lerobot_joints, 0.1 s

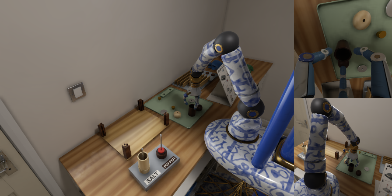R joints -26 24 -45 127 27 39 -2, 405 -82 97, 0 -1 -100, 81 -59 0, 63, tips 0 -39 147, 34 20 146, -34 20 146. Torso joints 574. Base. Camera -47 794 812, 59 -58 -56, -72 -69 -6
{"j1.pos": -26.0, "j2.pos": 24.3, "j3.pos": -44.8, "j4.pos": 126.9, "j5.pos": 26.9, "j6.pos": 38.6, "j7.pos": -1.6, "grip.pos": 45, "thumb_x.pos": 0.0, "thumb_y.pos": -39.5, "thumb_z.pos": 146.6, "index_x.pos": 34.2, "index_y.pos": 19.7, "index_z.pos": 146.3, "middle_x.pos": -34.4, "middle_y.pos": 20.2, "middle_z.pos": 146.4, "t1.pos": 574.1, "forward.pos": 0.0, "left.pos": 0.0, "turn_left.pos": 0.0}

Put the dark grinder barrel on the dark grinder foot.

{"j1.pos": -23.4, "j2.pos": 27.6, "j3.pos": -41.8, "j4.pos": 127.9, "j5.pos": 31.5, "j6.pos": 35.1, "j7.pos": -5.5, "grip.pos": 45, "thumb_x.pos": 0.0, "thumb_y.pos": -39.6, "thumb_z.pos": 146.6, "index_x.pos": 34.1, "index_y.pos": 20.1, "index_z.pos": 146.2, "middle_x.pos": -33.7, "middle_y.pos": 19.6, "middle_z.pos": 146.3, "t1.pos": 573.9, "forward.pos": 0.1, "left.pos": 0.0, "turn_left.pos": 0.0}
